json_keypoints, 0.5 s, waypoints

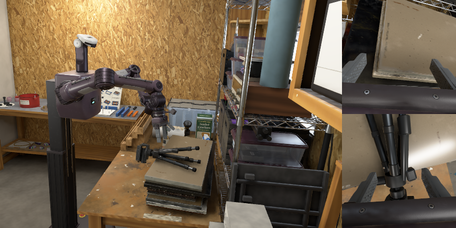R 602 -181 326, 18 -15 -97, -21 -97 11, 76. L 591 216 251, 80 -22 -56, -10 -96 24, 110. Base. Camera 849 -1568 861, -14 95 -27, 99 16 6
{"right": {"points": [579.7, -163.2, 442.7, 612.0, -134.2, 321.0, 591.6, -227.4, 331.2]}, "left": {"points": [494.8, 242.5, 318.4, 584.0, 152.8, 267.1, 597.2, 278.2, 235.5]}, "base": [0.0, 0.0, 0.000]}

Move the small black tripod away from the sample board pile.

{"right": {"points": [578.8, -159.1, 442.1, 611.0, -130.0, 320.4, 590.4, -223.2, 330.5]}, "left": {"points": [494.7, 246.2, 317.2, 584.0, 156.4, 266.2, 597.0, 281.7, 234.1]}, "base": [0.1, 0.1, 0.001]}
